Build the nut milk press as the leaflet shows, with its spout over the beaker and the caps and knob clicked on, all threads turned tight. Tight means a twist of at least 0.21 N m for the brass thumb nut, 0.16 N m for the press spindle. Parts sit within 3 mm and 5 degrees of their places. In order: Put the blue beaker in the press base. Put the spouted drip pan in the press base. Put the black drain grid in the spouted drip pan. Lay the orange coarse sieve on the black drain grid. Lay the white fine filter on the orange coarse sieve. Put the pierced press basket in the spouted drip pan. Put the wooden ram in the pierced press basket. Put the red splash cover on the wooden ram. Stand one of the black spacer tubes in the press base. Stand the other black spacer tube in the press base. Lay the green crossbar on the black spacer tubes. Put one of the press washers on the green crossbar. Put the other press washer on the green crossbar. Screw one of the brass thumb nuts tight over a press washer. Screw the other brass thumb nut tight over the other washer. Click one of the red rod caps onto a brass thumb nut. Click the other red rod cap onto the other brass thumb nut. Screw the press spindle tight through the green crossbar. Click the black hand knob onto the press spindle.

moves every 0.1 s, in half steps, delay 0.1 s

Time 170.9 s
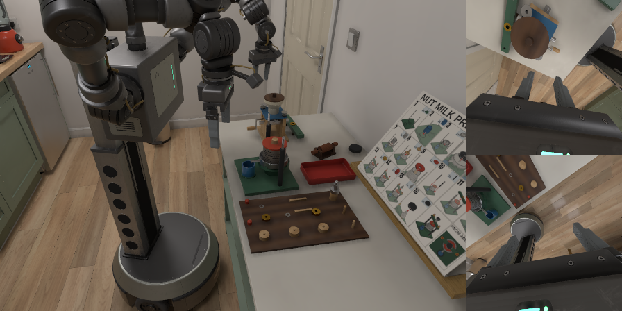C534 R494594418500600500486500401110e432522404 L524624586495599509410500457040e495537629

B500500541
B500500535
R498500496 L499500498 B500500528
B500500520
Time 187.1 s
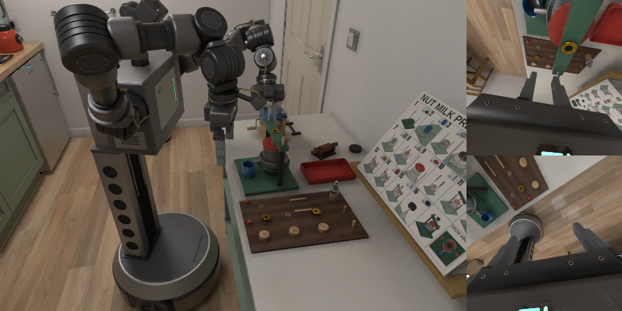C534 R489607415500600500482500402110e427536403 L526628485502583444600500503030e521578585

R497500499 B500500431
L497498499 B500500427
B500500423
B500500419
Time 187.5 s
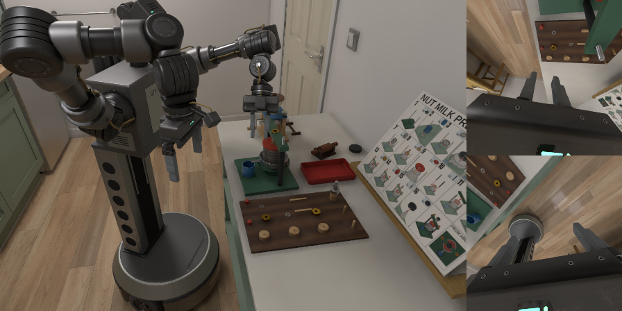C534 R466607400500600500464500407110e402536401 L515628462491583445599500484030e530578561

L500500500 B500500415
R497498499 B500500413
B500500412
B500500412
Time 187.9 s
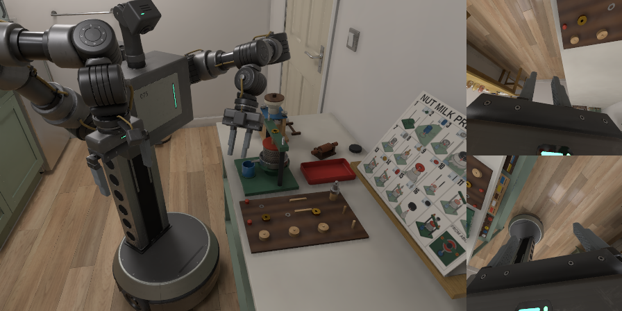C534 R433607389500600500443500418110e371536405 L496628437478583448592500461030e534578530

B500500411
B500500411
B500500414
B500500415
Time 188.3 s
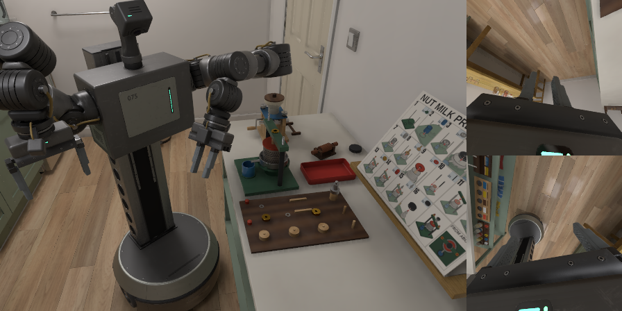C534 R392607386500600500422500438110e334536421 L466628415464583457577500437030e528578489

R501500502 B500500418
B500500421
B500500424
B500500429
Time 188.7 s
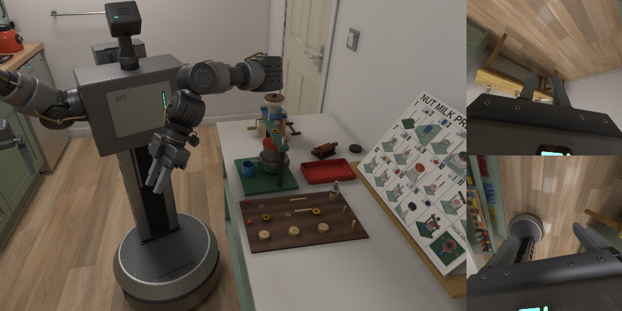C534 R363607391500600500411500455110e316536434 L441628404456583465563500422030e519578468

B500500436
B500500442
B500500447
L503500501 B500500453
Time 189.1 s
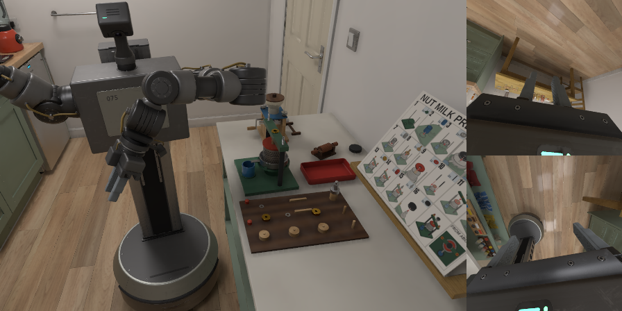C534 R338607401500600500404500473110e300536452 L417628399451583474547500412030e505578447

R502500499 B500500461
L503500501 B500500469
B500500477
R504498498 B500500484
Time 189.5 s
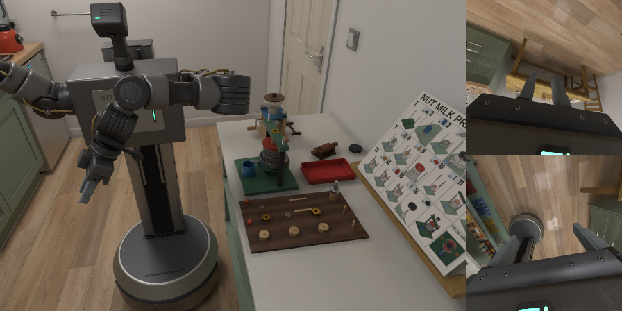C534 R322607410500600500401500485110e291536466 L401628399448583480535500406030e493578434

R504498498 L504500500 B500500491
B505500497
B516500500
L501500497 B532500501
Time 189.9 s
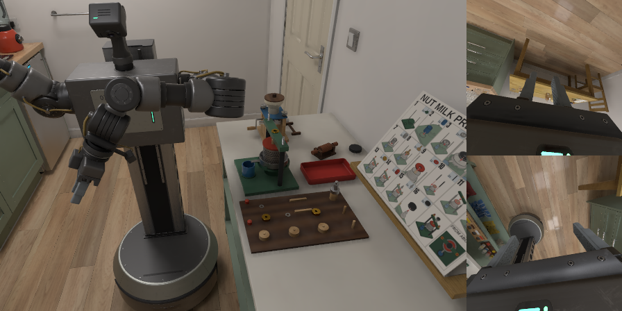C534 R320607412500600500401500487110e290536468 L398628399447583481533500406030e492578432

B546500501
R501506488 L501506488503500501500 B556500501
B559500500
B556500500
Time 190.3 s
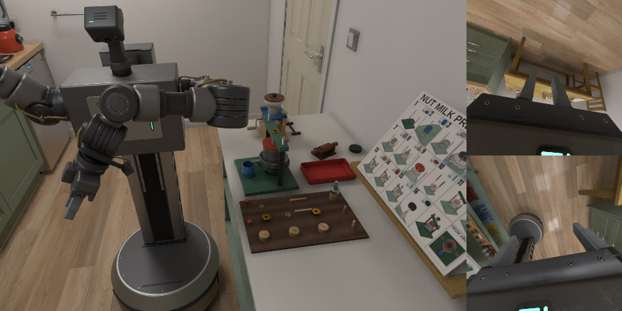C534 R322607395500600500401500487110e292536451 L400628382447583481533500406030e495578416

B548500500
B535500500
B519500500
L499496507 B506500503
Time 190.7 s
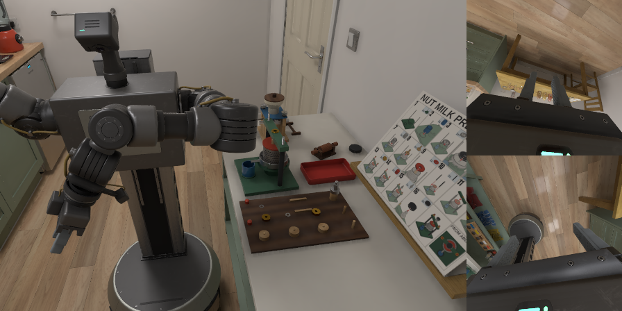C534 R325608374500600501401500487110e295536431 L403628361447583482533501406030e497578396

B500500509
B499500519
B499500529
R505502493 B500500539
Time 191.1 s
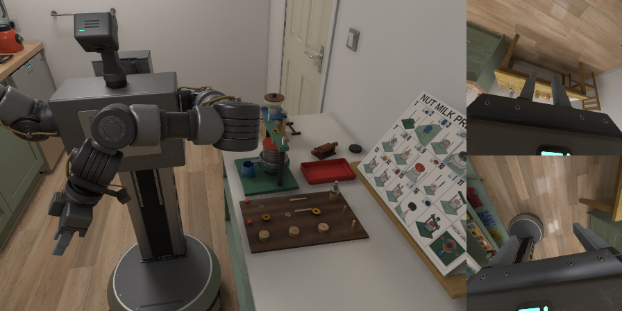C534 R328607372500600500401500485110e297536427 L406627361447583480535500406030e500578396

L505502497 B501500548
B500500556
R504498503 B500500563
B500500568
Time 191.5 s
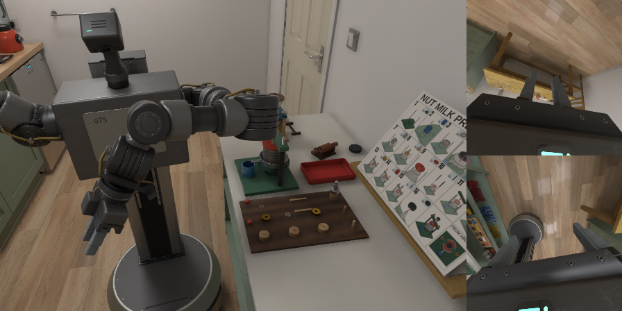C534 R347607360500600500405500470110e310536408 L426628361451583473549500413030e515578414

B500500575
L502500499 B500500578
B500500582
R501498502 B500500585
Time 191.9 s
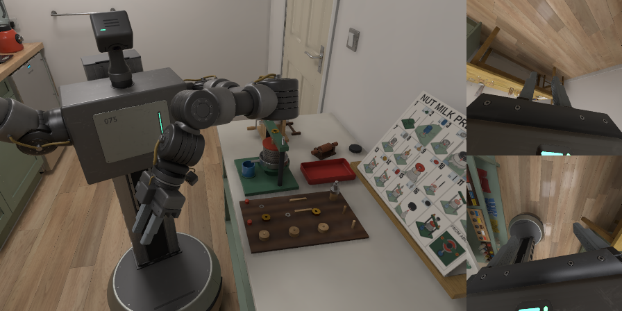C534 R377607350500600500413500450110e330536388 L454628368458583463567500426030e529578440

B500500587
B500500586
L501500502 B500500585
R500500500 B500500583
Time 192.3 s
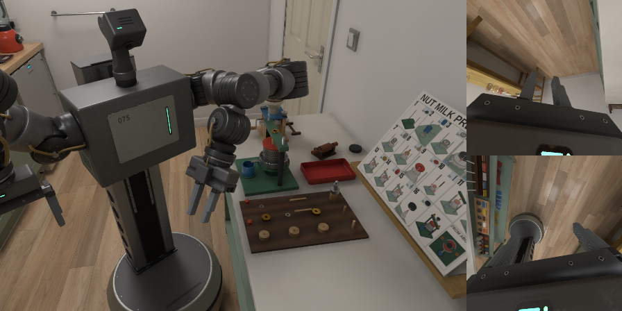C534 R412607347500600500428500430110e358536373 L482628383468583453583500444030e538578471

B500500579
B500500574
B500500569
B500500562
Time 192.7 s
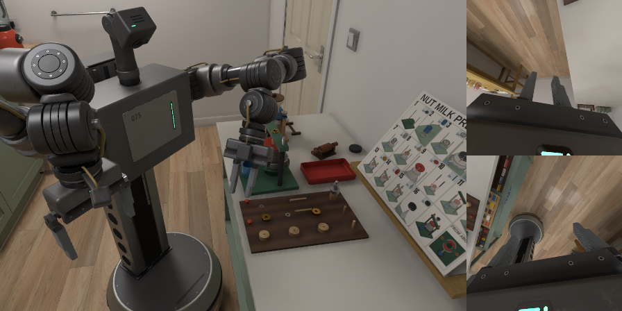C534 R441607351500600500444500417110e379536366 L502628401478583448592500462030e539578494

R497500499 B500500556
L499500498 B500500547
R497500499 B500500538
B500500529
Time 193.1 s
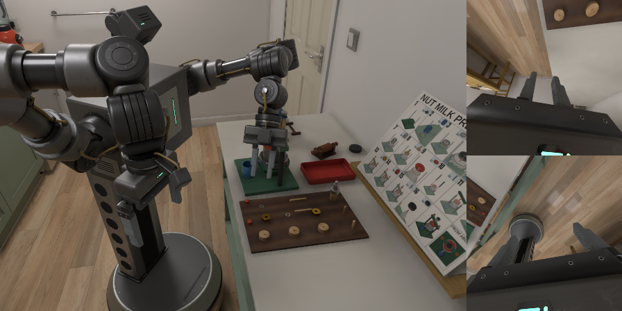C534 R463607358500600500458500409110e399536363 L516628417487583445597500477030e537578515

R495500498 B500500520
L497498499 B500500510
L496498497
hold
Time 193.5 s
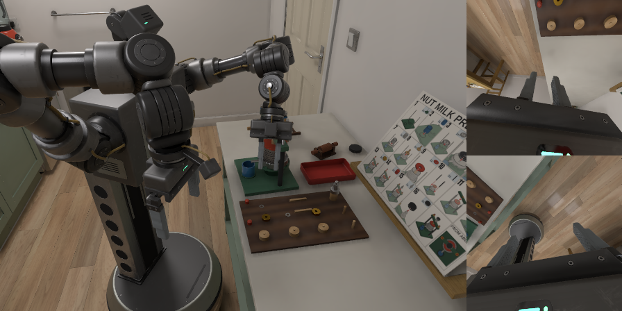C534 R471607362500600500464500407110e407536362 L520628424490583444599500484030e535578523

L499500498
hold
hold
L500522513508500498500
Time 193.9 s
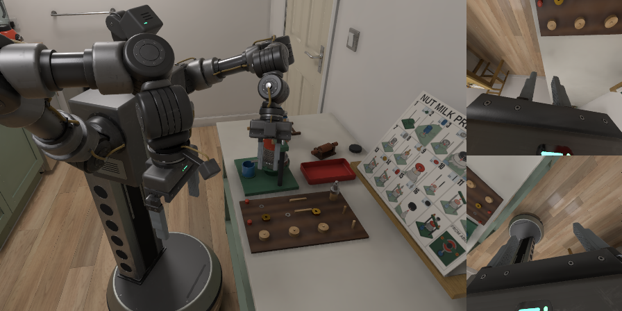C534 R471607361500600500463500407110e407536362 L519628423490583444599500484030e535578522

L499548525516498497500
L500578540524498495500
L501594548530498494500
L503604556535498494500e498516477
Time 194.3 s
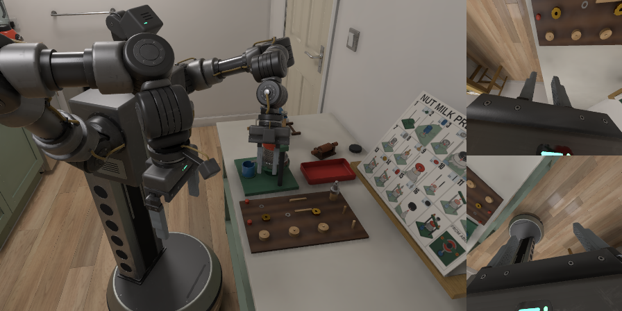C534 R470607362500600500463500407110e407536362 L519636428492587452599500484030e535579521

L501606557535498494500e491500473
L501606557535496494500e492506470
L499602558535496494500e492512464
L499602558535496494500e488514457
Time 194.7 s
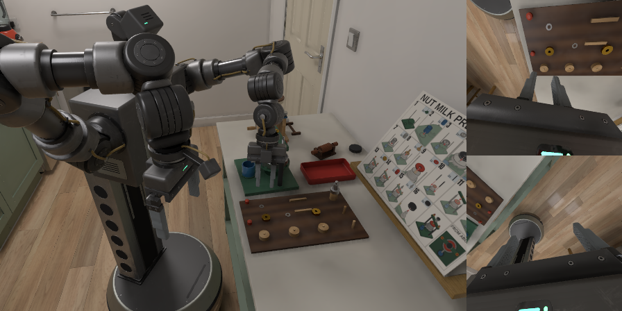C534 R471607362500600500463500407110e407536362 L520656438496596473599500486030e535581516

L502598555535498494500e485512456
L502580546529498495500e490522461
L500560533521498497500e495526471
L501532520511500499500e497514484
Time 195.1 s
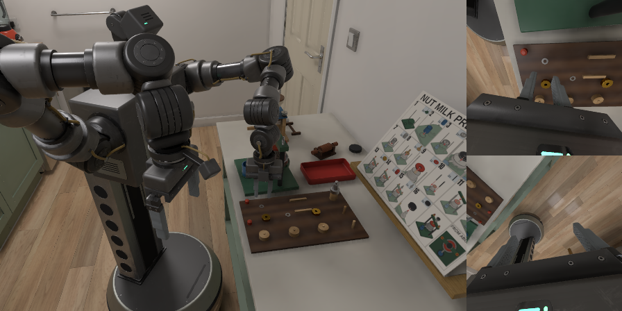C534 R471607362500600500463500407110e407536362 L520675449499600495599500488030e533585508

L500514509504500500500
hold
hold
L499498498
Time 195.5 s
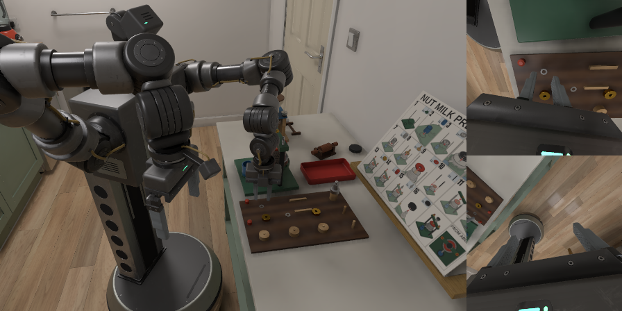C534 R471607362500600500463500407110e407536362 L520679451500600500599500488030e532587507

hold
L500502500
L500518500
L499534498
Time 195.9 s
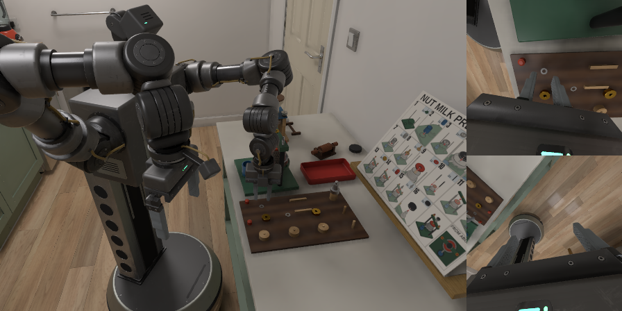C534 R470607362500600500463500407110e407536362 L520680451500600500599500488030e532588506

L498540496
L499536498
L500524500
L498514501
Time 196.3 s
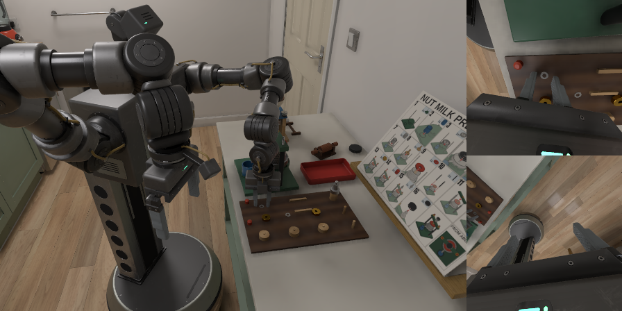C534 R471607361500600500463500407110e407536362 L520686451500600500599500488030e533592505

L500506500
L500504500
L500504500
L500504500
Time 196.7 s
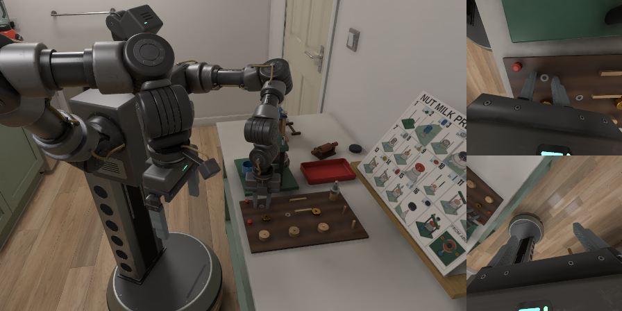C534 R471607362500600500463500407110e407536362 L519688451500600500599500488030e533594505

hold
hold
L500504500500500500481
hold
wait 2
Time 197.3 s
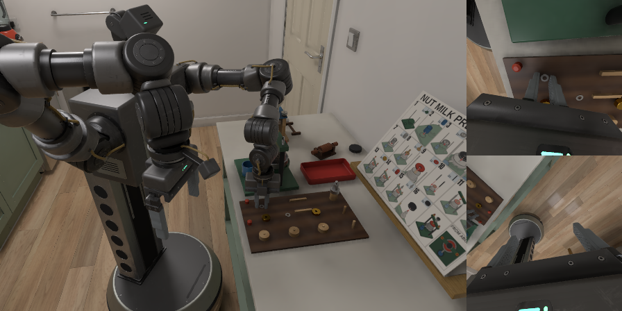C534 R470607362500600500463500407110e407536362 L519688451500600500599500488015e533594505

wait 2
L502478504
L502452508
L504420522
L506406539e499416547
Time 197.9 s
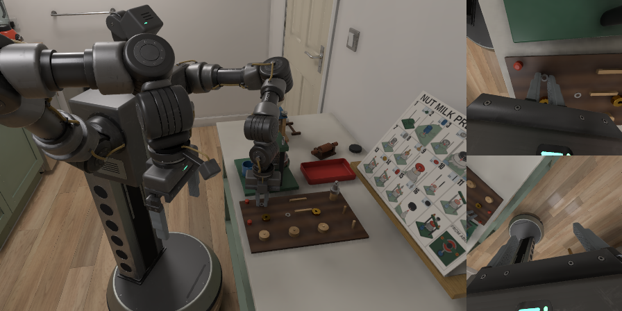C534 R471607361500600500463500407110e407536362 L520684451500600500599500488015e533591506

L509398551e492398557
L509398556e488404563
L509398556501498502500e491420569
L509400556e483420570
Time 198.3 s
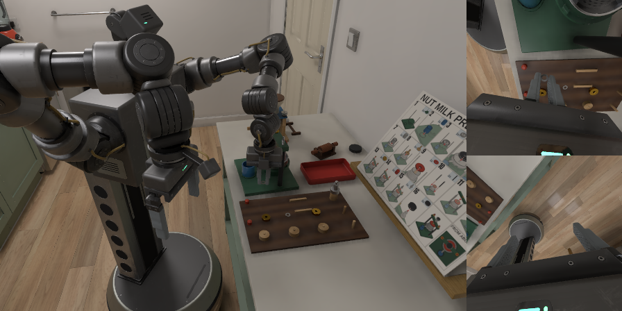C534 R470607362500600500463500407110e407536362 L521665460501600500599499488015e532574516

L512402561e474414575
L511408568502498499500e471422578
L512416576e477440586
L514426584e478452593
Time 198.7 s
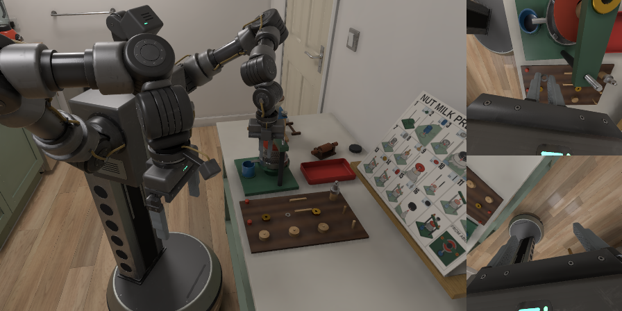C534 R471607362500600500463500407110e407536362 L523646472500600500599500490015e527558531

L519438593e470450599
L519448600501498502500e467458602
L517460605e472474607
L517472608e478494606
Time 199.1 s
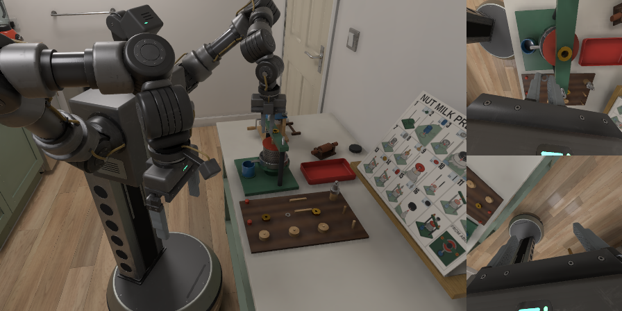C534 R471607362500600500463500407110e407536362 L526633489500600500600500490015e522549550

L519484608e470494603
L521490608e463492598
L518494591502498499500e468496580
L510494566
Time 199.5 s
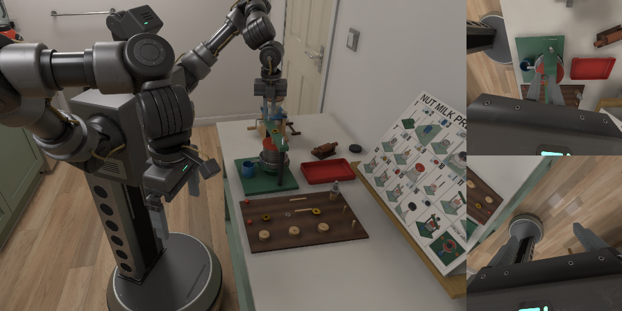C534 R471607362500600500463500407110e407536362 L529629510500600500600500491015e516547571

L504498536
hold
hold
hold
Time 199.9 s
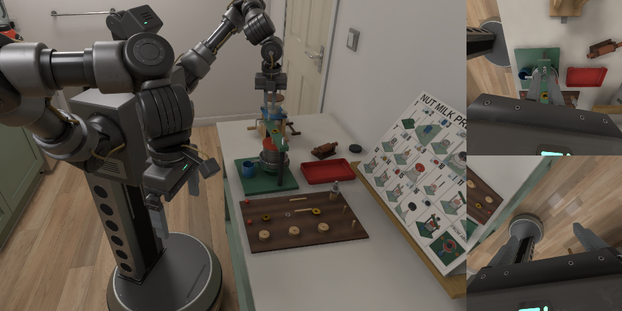C534 R471607362500600500463500407110e407536362 L530629519500600500600500492015e513548579

hold
L501502502
L501506502
L500510500
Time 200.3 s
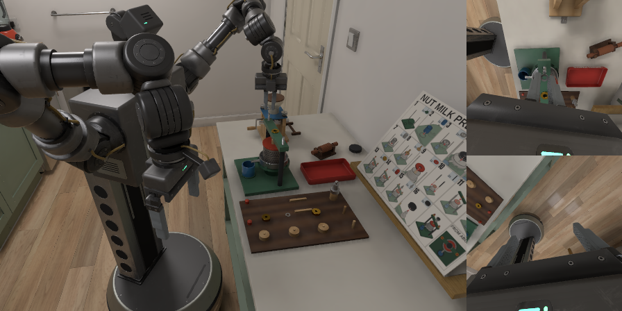C534 R470607362500600500463500407110e407536362 L530629519500600500600500492015e513548578

L500512500
L500512500
L501512502
L500514500498500501500
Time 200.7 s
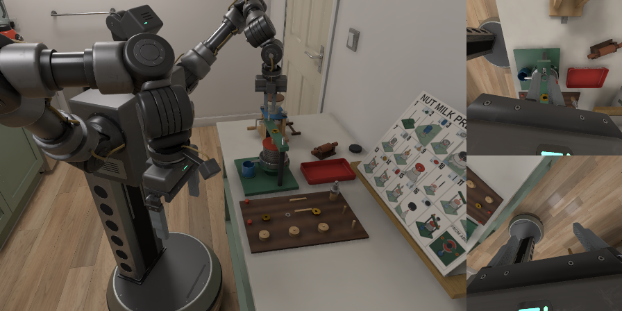C534 R471607362500600500463500407110e407536362 L530631519500600500600500492015e514550579

L500514500
L500514500
L501512502
L498512501
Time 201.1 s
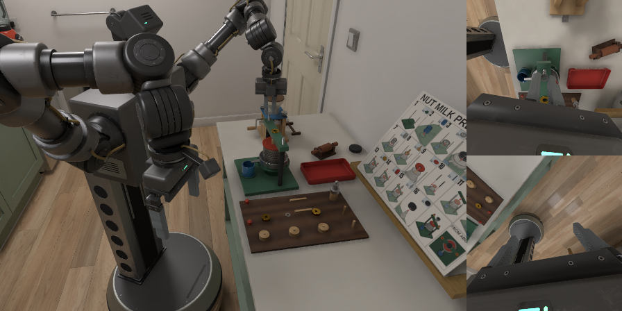C534 R471607362500600500463500407110e407536362 L530634519499600500600501492015e515551579

L500512500
L500512500
L500512500
L500512500
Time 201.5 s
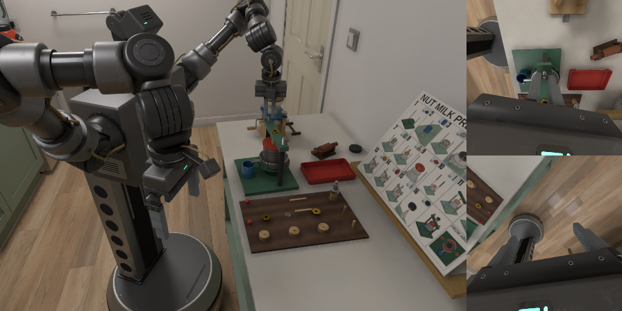C534 R471607362500600500463500407110e407536362 L530636519500600500600500492014e517553579

L500514500
L500512500
L500512500
L500512500
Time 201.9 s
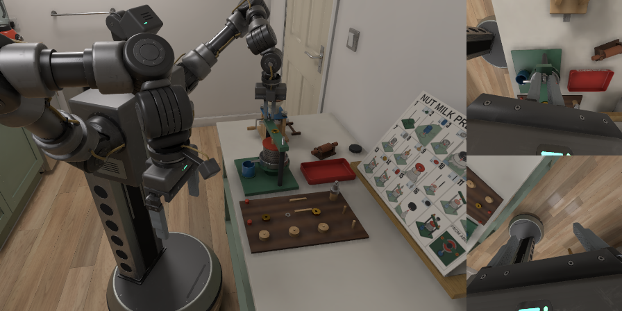C534 R471607362500600500463500407110e407536362 L530639519500600500600500492014e518554579

L500514500
L500512500
hold
L500498500
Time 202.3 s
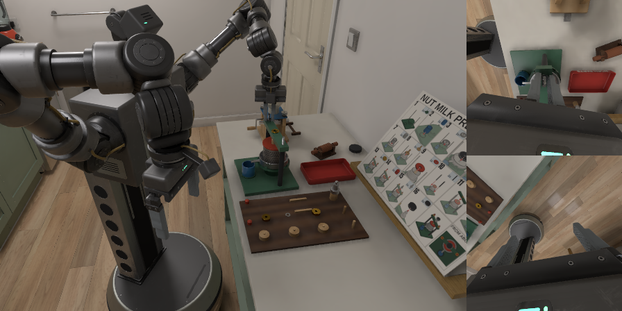C534 R470607362500600500463500407110e407536362 L530641519500600500600500492014e519555579

hold
hold
hold
L500500500
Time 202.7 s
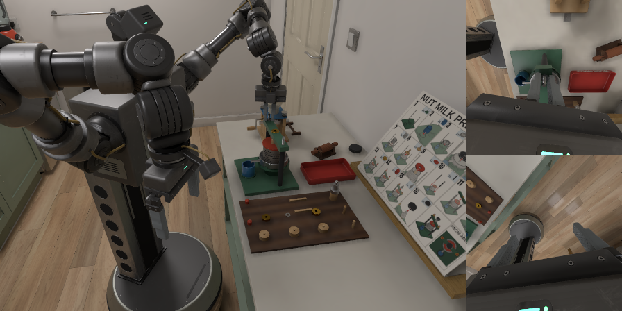C534 R471607362500600500463500407110e407536362 L530640519500600500600500492014e518555579

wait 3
L500502500
L500504500
L500506500
hold
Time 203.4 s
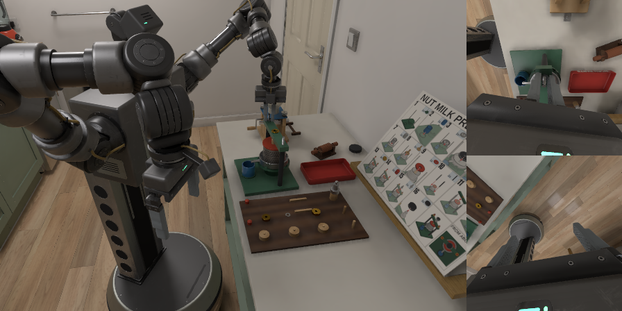C534 R470607362500600500463500407110e407536362 L530641519500600500600500492014e519555579

hold
L500500500
hold
hold
hold
L500500500500500500511
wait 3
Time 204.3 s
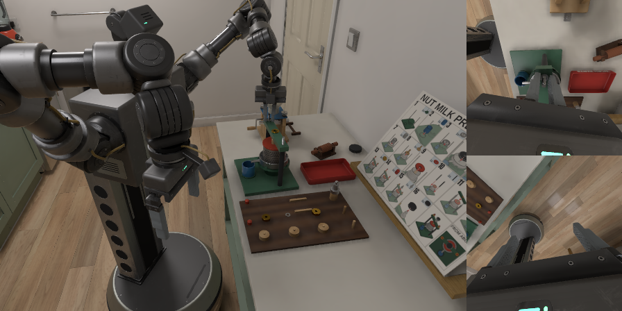C534 R471607362500600500463500407110e407536362 L530641519500600500600500492025e519555579

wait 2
L500478500
L499454498
L497438484499504498500
L491440462499508498500
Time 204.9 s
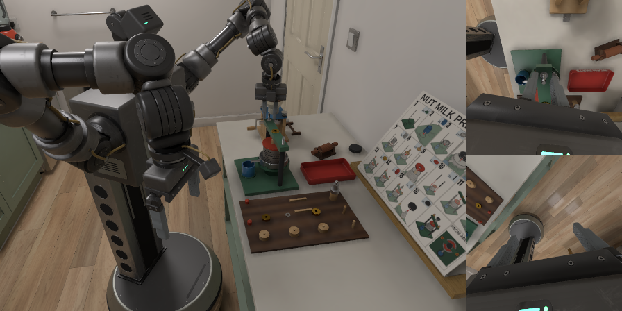C534 R471607362500600500463500407110e407536362 L530637519500600500600500492025e517553579

L485462427500516500500
L480486399502522499500e508468403
L478504382502526499500e513476385
L478506377500526500500e510484384
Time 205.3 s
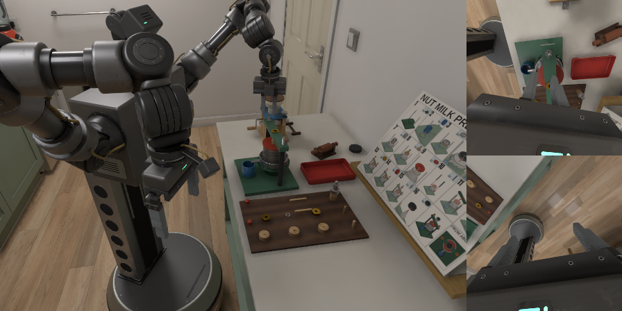C534 R470607362500600500463500407110e407536362 L528629508500600500598500483025e516547568

L480512381498526501500e510496384
L486522384498526501503e510504384
L494538387498528501500
L504552389500530500500
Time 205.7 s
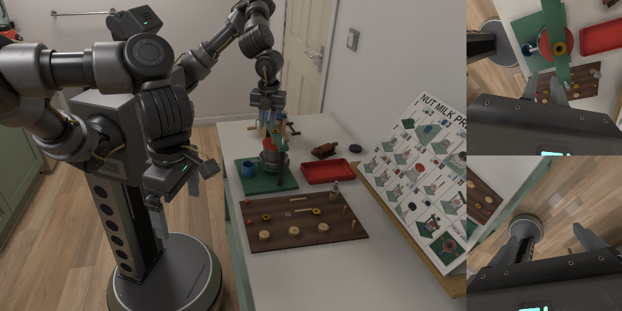C534 R470607362500600500463500407110e407536362 L525631484500600500594500466025e519545545

L514566400500530500500
L521576410499530498500
L530586423497530499500
L534594432497530499500e514562418
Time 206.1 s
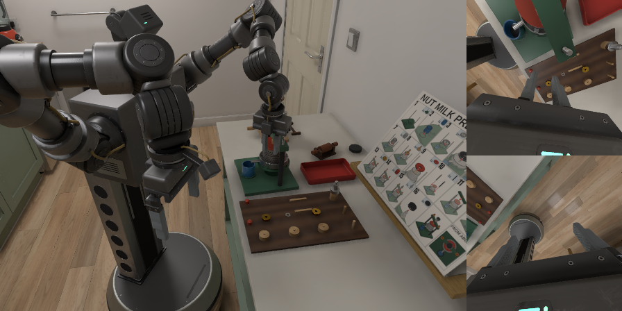C534 R471607361500600500463500407110e407536362 L527643464500600501585501448028e522552524

L537598438498528501500
L539600439499526498500
L540598441499524498500
L539596443499524498500
